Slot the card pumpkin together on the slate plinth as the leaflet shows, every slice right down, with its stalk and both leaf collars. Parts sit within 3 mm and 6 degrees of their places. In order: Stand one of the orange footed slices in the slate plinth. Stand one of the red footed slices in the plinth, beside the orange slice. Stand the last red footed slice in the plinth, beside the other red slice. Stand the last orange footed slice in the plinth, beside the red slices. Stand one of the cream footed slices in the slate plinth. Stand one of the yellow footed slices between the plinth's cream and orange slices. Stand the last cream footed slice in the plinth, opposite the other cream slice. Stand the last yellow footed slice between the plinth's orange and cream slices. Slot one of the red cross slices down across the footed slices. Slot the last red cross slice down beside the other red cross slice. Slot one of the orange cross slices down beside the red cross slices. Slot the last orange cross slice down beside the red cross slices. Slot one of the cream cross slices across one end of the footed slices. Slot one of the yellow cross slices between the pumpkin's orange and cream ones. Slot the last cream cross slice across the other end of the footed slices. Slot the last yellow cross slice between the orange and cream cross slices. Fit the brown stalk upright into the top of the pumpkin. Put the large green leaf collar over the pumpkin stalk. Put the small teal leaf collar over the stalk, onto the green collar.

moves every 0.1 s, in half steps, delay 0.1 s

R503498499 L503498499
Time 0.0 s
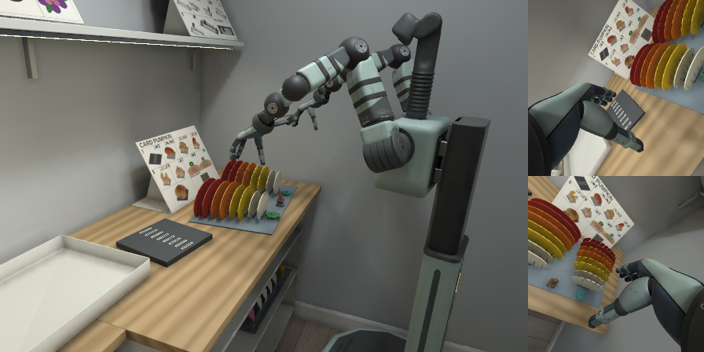C518 R541568617500600500418500557081t513490603i518589604m503590605r489590602e625498618 L490578524500600499582499443081t513510603i518411604m503411605r489410602e562498528

hold
Ri501500500r500491501
Rm501500500r500464495
Ri502500500m502500500r502446473
Rr502456456
Rr502480460
Rr501497478
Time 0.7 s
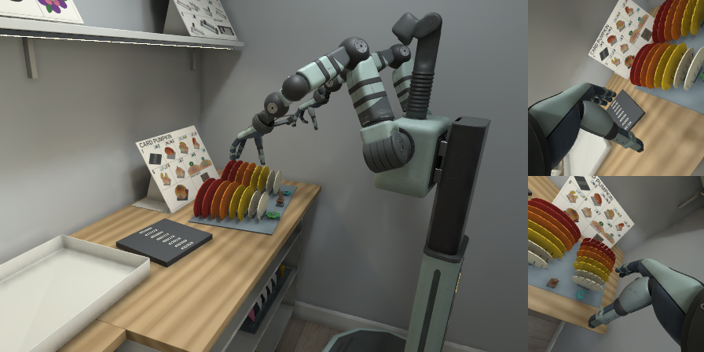C518 R541568617500600500418500557081t513490603i520589604m505590605r491534569e625498618 L490578524500600500582500443081t513510603i518411604m503411605r489410602e562498528

hold
Rr500500497
R503494499r500500499 L503494499
R503482499e497484501 L503482499e497484501
R503466499e497466501 L503464499e497466501
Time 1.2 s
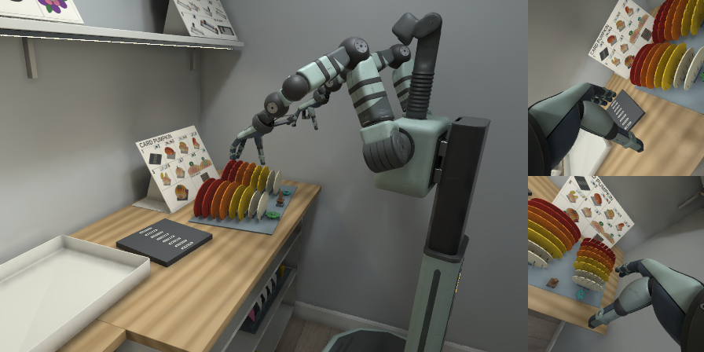C518 R541568617501600500418501557081t513489603i520589604m505590605r492534556e625498618 L490577524500600500582499443081t513510603i518411604m503411605r489410602e562498528

R503452499e497456501 L503450499e499456502
R503446499e501456498 L503446499e502456501
R503448499e501458498 L503450499e502458501
R502458501e497460501 L503458499e498460499
R502460501e497460501 L502458501e497460501
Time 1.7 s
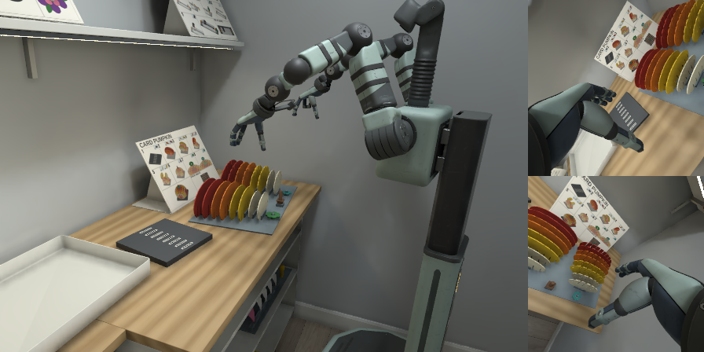C518 R541555617500600500418500557081t513489603i520589604m505590605r492534556e625485618 L490564524500600499582500443081t513510603i518411604m503411605r489410602e563485528

R503460499e497460501 L502458501e497460501
R503460499e497460501 L503462499e495460502
R503470499e493462505 L503472499e490462502
R503484499 L503486499e492478503
R503496499
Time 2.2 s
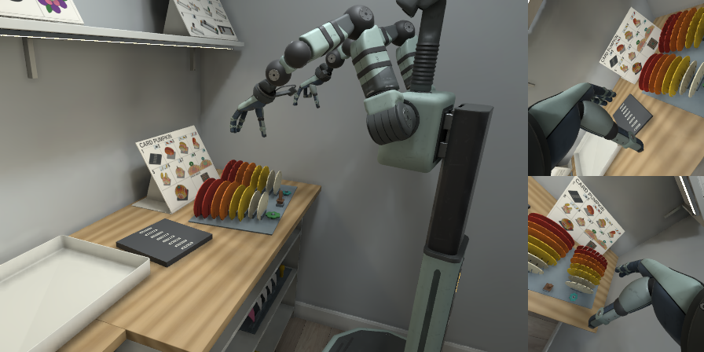C518 R541546617500600500418500557081t513489603i520589604m505590605r492534556e625476618 L490556524500600500582500443081t513510603i518411604m503411605r489410602e562476528

hold
hold
hold
B500501501
B503505507
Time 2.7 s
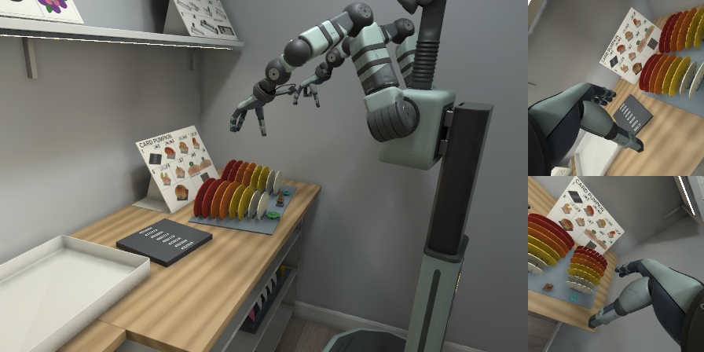C518 R541546617500600500418500557081t513489603i520589604m505590605r492534556e625476618 L490556525500600500582499443081t513510603i518411604m503411605r489410602e562476528

B508514519
B513525533
B518535546
B522543558
B525550567
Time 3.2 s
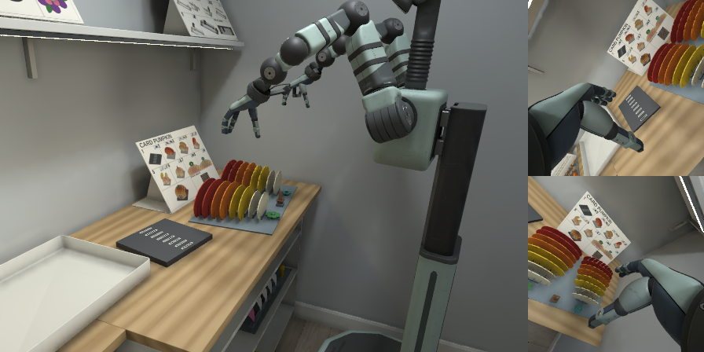C518 R526546605500600499413500550081t513489603i520589604m505590605r492534556e608476612 L483555508500600499587500451081t513510603i518411604m503411605r489410602e553476517

B527555572
B527558575
B527558576
B526556574
B525552569
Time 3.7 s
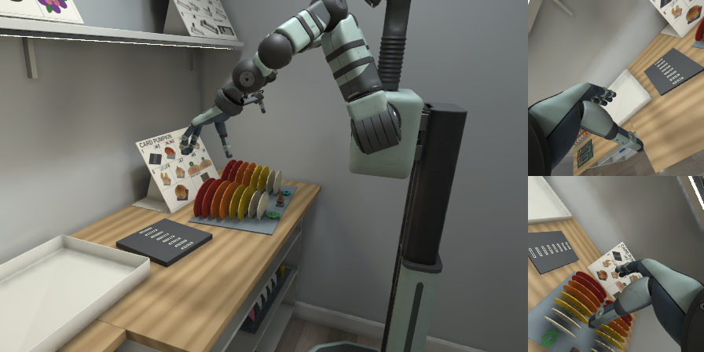C518 R480546551500600500403500523081t513489603i520589604m505590605r492534556e553476580 L466556446500600500598499478081t513510603i518411604m503411605r489410602e531476472

B523546561
B520538551
B515529539
B510519525
B504508511
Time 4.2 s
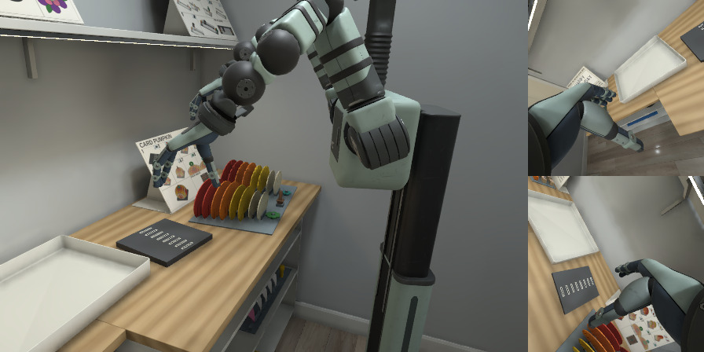C518 R459546509501600501400501504081t513489603i520589604m505590605r492534556e529476556 L466556403501600500600499497081t513510603i518411604m503411605r489410602e526475446

hold
hold
hold
hold
hold
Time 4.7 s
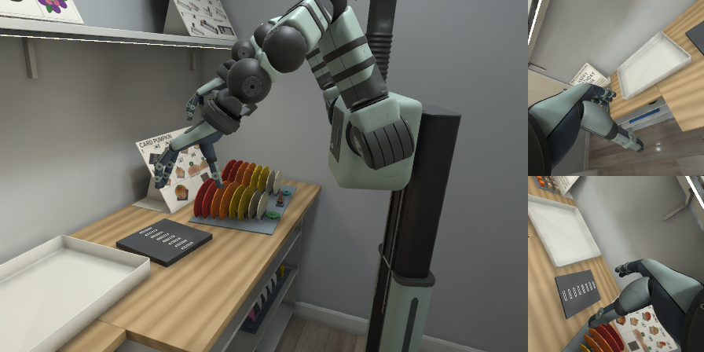C518 R460546509500600500400500503081t513489603i520589604m505590605r492534556e529476555 L468555403500600499600500498081t513510603i518411604m503411605r489410602e525476445

hold
hold
hold
hold
hold
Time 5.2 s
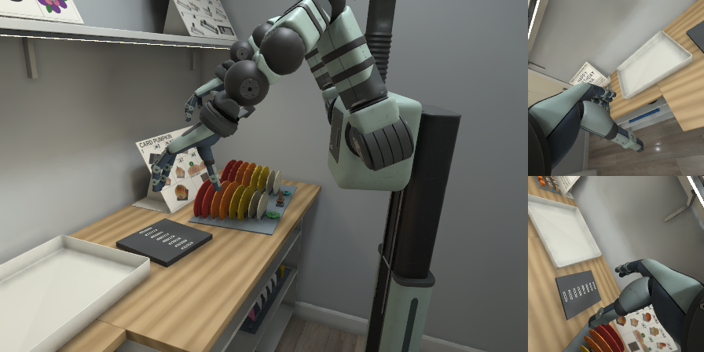C518 R459546508500600500400500503081t513489603i520589604m505590605r492534556e528476555 L467556402500600500600500498081t513510603i518411604m503411605r489410602e525476445

R504510524t500503501i500494501m500497500
R508522551t500506501i500491501m500493500
R513532578500502500500t500509501i500489501m500490500
R515538595t500511500i500489500m500489500
R516540602500502500500t500511500i500489500m500489500
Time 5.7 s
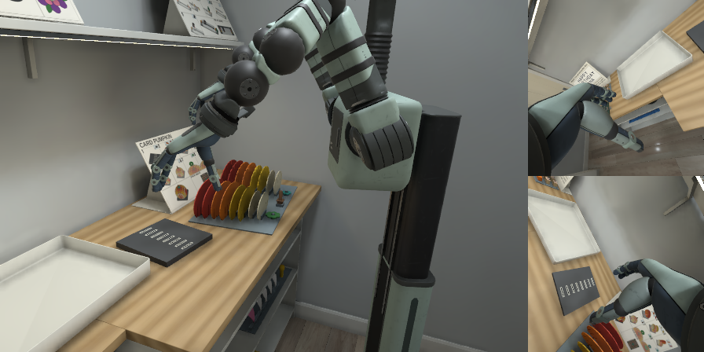C518 R461551519501600500400501503070t513497605i520578606m505581605r492534556e531479567 L467556402501600500600499498081t513510603i518411604m503411605r489410602e525476445

R516542602500502500500t500511500i500489500m500489500
R515542601500504500500t500511500i500490500m500489500
R515542599t500511500i500489500m500489500e524548581
R515540599502502501500t500511500i500489500m500489500e529556581
R515542601502504501500t500510500i500489500m500489500e532562579
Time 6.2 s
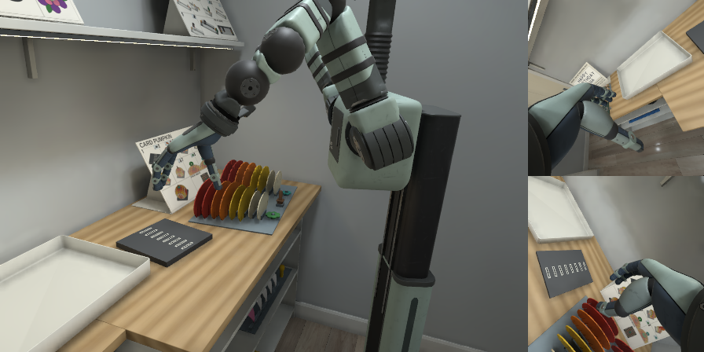C518 R464562546501600500400501505037t513513605i520561606m505564605r492534556e538490589 L467556402500600500600500498081t513510603i518411604m503411605r489410602e525476445

R513542600t500510500i500494500m500489500e531582582
R513540600500504500500t500509500i500495500m500495500e532606585
R515540601500504500500t500504500m500496500e534620575
R515542599502504501500t500504500m500498500e540624563
R515542599502504501500t500504499i500497499m500496499r500500499e542618546
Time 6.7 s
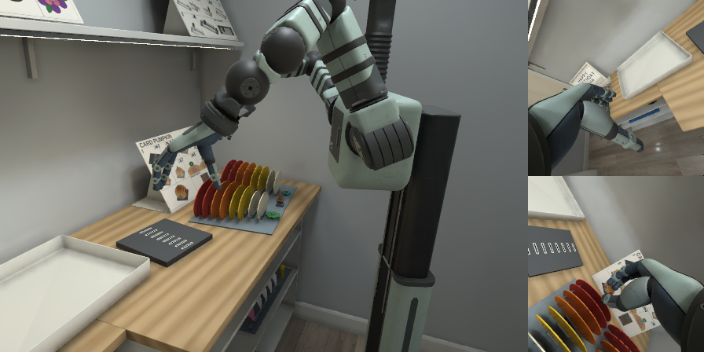C518 R467574573500600500400500508015t513525605i520552606m505553606r492534556e547518609 L467555402500600500600499498081t513510603i518411604m503411605r489410602e525476445

R518542598500504500500t500502500i500500499m500499500r500500499e546602529
R518542598500504500500r499500500e545590518
R516540597502504501500i500501500r500500501e538582508
R519540597503506499500e536568504
R521540597502506501500e536554500
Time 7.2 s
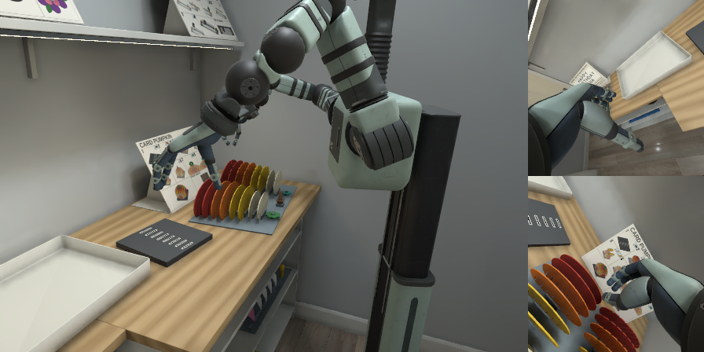C518 R471586600500600499401500512012t513527605i520551605m505551605r491534556e559543614 L467555402500600500600500498081t513510603i518411604m503411605r489410602e525475445

R525542597502506501500e535546497
R526542596502506501500e527542495
R529538595502506501500e521534495
R532540594503506499500e513524495
R534542593503506499500
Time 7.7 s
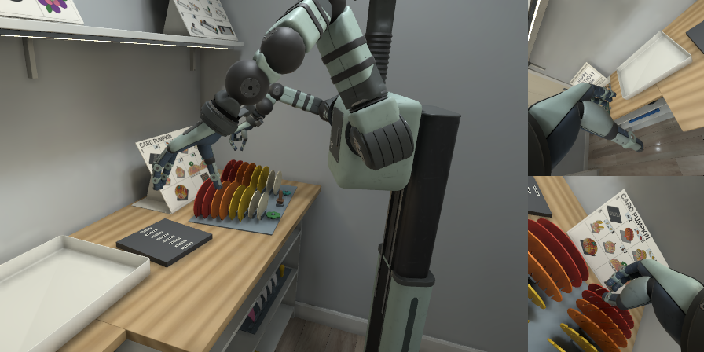C518 R477596623500600499401500517012t513527605i520551605m505552605r492534556e565552613 L467555402500600500600500498081t513510603i518411604m503411605r489410602e525476445

R538542590502508501500
R540540585502508501500
R539542575500506500500
R525540548500504500500
R513536520
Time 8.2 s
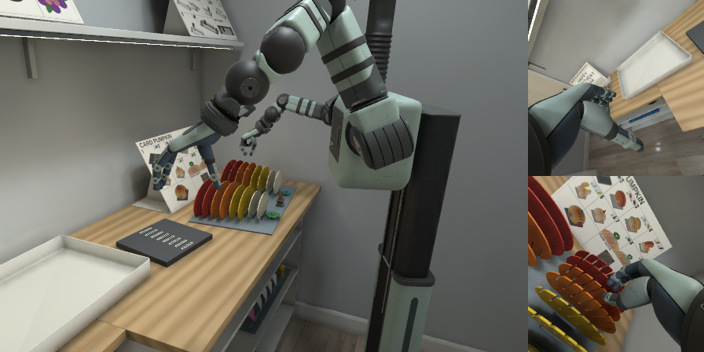C518 R487609648500600499403500523012t513527605i520551605m505552605r492534556e568555613 L467555402500600500600500498081t513510603i518411604m503411605r489410602e525476445

R505522503502502501500
hold
hold
hold
hold
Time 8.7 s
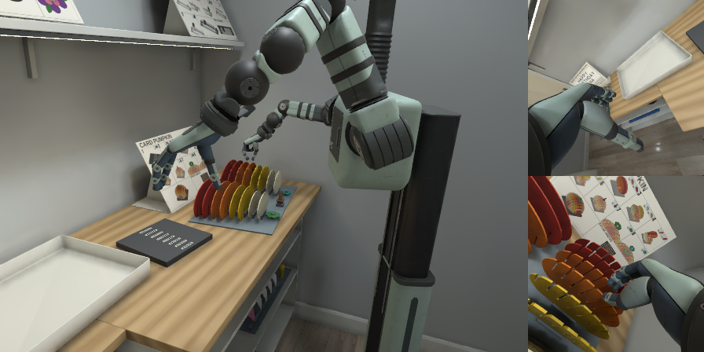C518 R487613650500600500403500524012t513527605i520551605m505552605r492534556e569556612 L467555402500600500600500498081t513510603i518411604m503411605r489410602e525476445

hold
R502496496
R503494495
hold
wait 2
R503510499
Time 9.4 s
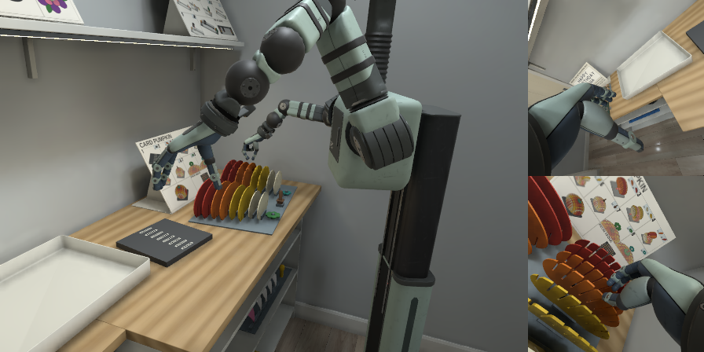C518 R487613649500600500403500524012t513527605i520551605m505552605r492534556e569556612 L467555402500600500600500498081t513510603i518411604m503411605r489410602e525476445

R503522499
R504528497498500499500
R505528498t500502500m500498500
R504524500500502500500t500503499m500498499r500500499
R504522497t500508498i500498500m500496499r500500498e496512498
